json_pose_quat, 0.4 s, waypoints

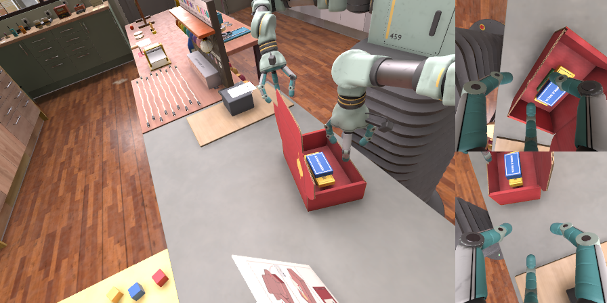R 412 -221 151, 19 49 -85, 52 -78 -33, 72, tips 0 -44 147, 38 22 147, -38 22 147. L 410 74 109, -3 2 -100, 79 61 -1, 70, tips 0 43 146, 37 -22 146, -37 -22 146. Base. Camera 854 413 650, -22 -70 -68, -85 48 -23
{"right": {"position": [0.412, -0.221, 0.151], "rotation": [0.222, -0.931, -0.242, -0.162], "gripper": 0.072, "thumb": [0.000, -0.044, 0.147], "index": [0.038, 0.022, 0.147], "middle": [-0.038, 0.022, 0.147]}, "left": {"position": [0.410, 0.074, 0.109], "rotation": [0.017, -0.441, -0.897, -0.001], "gripper": 0.070, "thumb": [0.000, 0.043, 0.146], "index": [0.037, -0.022, 0.146], "middle": [-0.037, -0.022, 0.146]}, "base": [0.000, 0.000, 0.000]}

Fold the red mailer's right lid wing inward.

{"right": {"position": [0.448, -0.231, 0.153], "rotation": [0.400, -0.906, 0.062, -0.127], "gripper": 0.070, "index": [0.037, 0.021, 0.147], "middle": [-0.037, 0.022, 0.147]}, "left": {"position": [0.409, 0.074, 0.110], "rotation": [0.017, -0.441, -0.897, 0.000], "middle": [-0.037, -0.021, 0.146]}}
